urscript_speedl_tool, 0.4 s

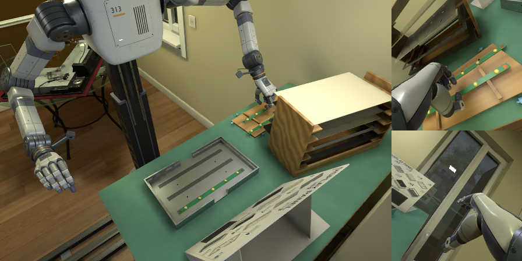R -396 591 420, 56 57 -60, 39 -82 -42, 96, tips 15 -12 123, 21 106 124, 4 106 125, -13 107 122, -28 104 102. L 287 716 935, 2 100 -2, -61 3 79, 10, tips 17 -29 107, 17 -65 108, 6 -43 74, -10 -40 66, -22 -39 60. Base. Camera 763, -3 68 74, 100 5 0

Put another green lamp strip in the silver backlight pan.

speedl(in_tool([0.000, 0.000, 0.000, 0.00, 0.00, 0.00]), a=5) # right
rq_move(0) # right
set_thumb([0.000, 0.000, 0.000]) # right
set_index([0.000, 0.000, 0.000]) # right
set_middle([0.000, 0.000, 0.000]) # right
set_ring([0.000, 0.000, 0.000]) # right
set_little([0.000, 0.000, 0.000]) # right
speedl(in_tool([-0.018, 0.000, 0.006, -0.03, 0.00, 0.00]), a=5) # left
rq_move(230) # left
set_thumb([0.000, 0.000, 0.000]) # left
set_index([0.000, 0.000, 0.000]) # left
set_middle([0.000, 0.000, 0.000]) # left
set_ring([0.000, 0.000, 0.000]) # left
set_little([0.000, 0.000, 0.000]) # left
set_base([0.000, 0.000, 0.000])
